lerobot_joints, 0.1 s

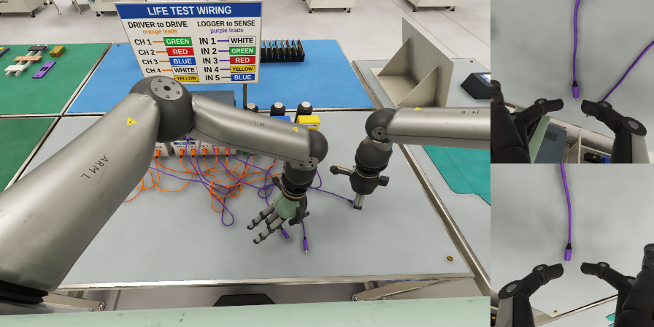R joints 95 53 -124 105 -71 -13 167, 464 -387 47, 0 -23 -97, 91 -41 10, 23, tips 0 -21 129, 23 102 129, 0 19 130, -23 103 129. L joints 89 -16 -116 78 -66 17 -68, 371 -133 48, -23 5 -97, 28 -95 -11, 24, tips 0 22 129, 23 -103 129, 0 -20 130, -23 -101 131. Torso joints 776. Base. Head -2 53. Camera 129 -9 693, 60 -2 -80, -3 -100 0
{"right_j1.pos": 95.4, "right_j2.pos": 52.5, "right_j3.pos": -124.2, "right_j4.pos": 104.9, "right_j5.pos": -70.7, "right_j6.pos": -12.8, "right_j7.pos": 166.7, "right_grip.pos": 18, "right_thumb_x.pos": 0.0, "right_thumb_y.pos": -21.4, "right_thumb_z.pos": 128.7, "right_index_x.pos": 23.0, "right_index_y.pos": 102.3, "right_index_z.pos": 129.1, "right_middle_x.pos": 0.0, "right_middle_y.pos": 19.5, "right_middle_z.pos": 130.2, "right_ring_x.pos": -23.0, "right_ring_y.pos": 102.6, "right_ring_z.pos": 129.2, "left_j1.pos": 89.0, "left_j2.pos": -15.5, "left_j3.pos": -115.7, "left_j4.pos": 78.4, "left_j5.pos": -66.1, "left_j6.pos": 17.0, "left_j7.pos": -68.0, "left_grip.pos": 19, "left_thumb_x.pos": 0.0, "left_thumb_y.pos": 21.7, "left_thumb_z.pos": 128.6, "left_index_x.pos": 23.0, "left_index_y.pos": -102.5, "left_index_z.pos": 129.2, "left_middle_x.pos": 0.0, "left_middle_y.pos": -19.7, "left_middle_z.pos": 130.4, "left_ring_x.pos": -23.0, "left_ring_y.pos": -100.7, "left_ring_z.pos": 130.9, "t1.pos": 775.5, "forward.pos": 0.0, "left.pos": 0.0, "turn_left.pos": 0.0, "pan.pos": -1.9, "tilt.pos": 53.1}

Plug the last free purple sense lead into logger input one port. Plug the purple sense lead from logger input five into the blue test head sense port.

{"right_j1.pos": 95.4, "right_j2.pos": 52.4, "right_j3.pos": -124.1, "right_j4.pos": 105.0, "right_j5.pos": -70.8, "right_j6.pos": -12.9, "right_j7.pos": 166.9, "right_grip.pos": 19, "right_thumb_x.pos": 0.0, "right_thumb_y.pos": -22.0, "right_thumb_z.pos": 128.7, "right_index_x.pos": 23.0, "right_index_y.pos": 102.3, "right_index_z.pos": 129.0, "right_middle_x.pos": 0.0, "right_middle_y.pos": 19.8, "right_middle_z.pos": 130.3, "right_ring_x.pos": -23.0, "right_ring_y.pos": 102.2, "right_ring_z.pos": 129.4, "left_j1.pos": 89.0, "left_j2.pos": -15.3, "left_j3.pos": -115.7, "left_j4.pos": 78.6, "left_j5.pos": -66.0, "left_j6.pos": 16.9, "left_j7.pos": -67.9, "left_grip.pos": 19, "left_thumb_x.pos": 0.0, "left_thumb_y.pos": 21.8, "left_thumb_z.pos": 128.9, "left_index_x.pos": 23.0, "left_index_y.pos": -102.3, "left_index_z.pos": 129.6, "left_middle_x.pos": 0.0, "left_middle_y.pos": -19.8, "left_middle_z.pos": 130.5, "left_ring_x.pos": -23.0, "left_ring_y.pos": -103.6, "left_ring_z.pos": 128.0, "t1.pos": 775.6, "forward.pos": 0.0, "left.pos": 0.0, "turn_left.pos": 0.0, "pan.pos": -1.9, "tilt.pos": 53.1}
